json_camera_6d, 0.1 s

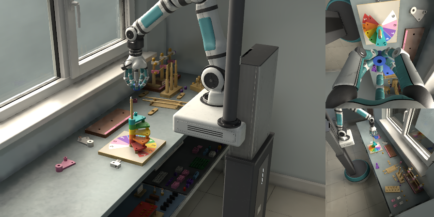R -123 -111 2213, 0 91 42, -7 -42 90, 26, tips 0 -21 147, 19 -6 146, 11 17 147, -12 17 147, -20 -7 147. Base. Camera 1865, 0 -91 -41
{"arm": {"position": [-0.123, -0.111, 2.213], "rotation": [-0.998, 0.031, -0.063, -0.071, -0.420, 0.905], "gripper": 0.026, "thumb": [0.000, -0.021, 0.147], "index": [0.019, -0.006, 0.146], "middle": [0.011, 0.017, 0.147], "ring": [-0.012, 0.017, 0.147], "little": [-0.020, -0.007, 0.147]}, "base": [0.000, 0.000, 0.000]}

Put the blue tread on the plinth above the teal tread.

{"arm": {"position": [-0.137, -0.107, 2.185], "rotation": [-0.998, 0.030, -0.060, -0.066, -0.416, 0.907], "gripper": 0.011, "thumb": [0.000, -0.012, 0.142], "index": [0.008, -0.002, 0.140], "middle": [0.004, 0.006, 0.140], "ring": [-0.006, 0.005, 0.141], "little": [-0.008, -0.002, 0.140]}, "base": [0.000, 0.000, 0.000]}
